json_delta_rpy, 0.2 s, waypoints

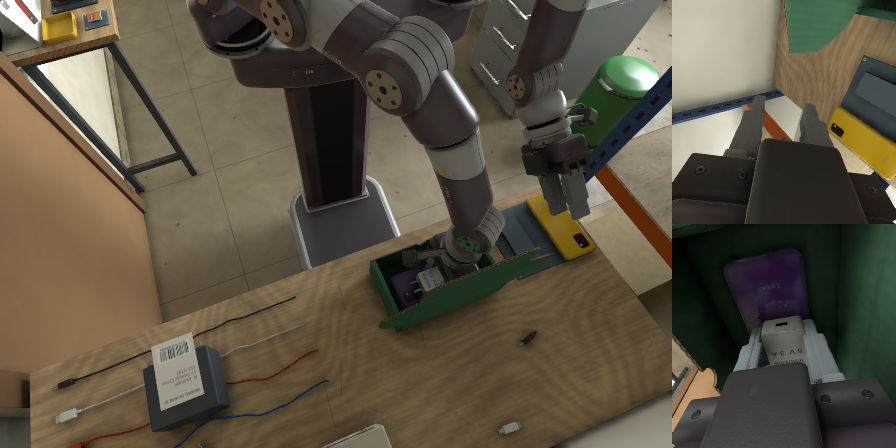R 467 70 860, 0 -8 -100, 100 8 -1, 41. L 462 269 1038, 79 14 -60, -61 -1 -80, 40. Base. Camera 663 -179 1629, -44 9 -90, 27 96 -3

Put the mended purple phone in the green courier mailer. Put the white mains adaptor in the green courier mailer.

{"right": {"position": {"x": -0.6, "y": -0.5, "z": -8.8}, "rotation": {"roll": 0.1, "pitch": -0.2, "yaw": 0.0}, "grip": 0.33}, "left": {"position": {"x": 7.7, "y": 0.7, "z": 0.7}, "rotation": {"roll": -4.5, "pitch": 4.4, "yaw": -1.7}}, "base": {"forward": 0.1, "left": 0.0, "turn_left": 0.0}}
